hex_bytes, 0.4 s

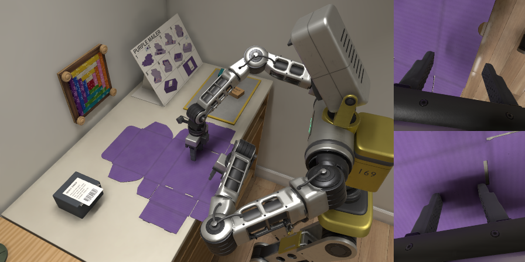R -5 995 913, -1 100 0, 44 0 90, 54. L 83 957 733, -28 95 14, 86 32 -41, 72. Base. Camera 1010, 0 69 72, 100 0 0

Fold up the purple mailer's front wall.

8058008408008008008247FA81682E8008008005F6800800800
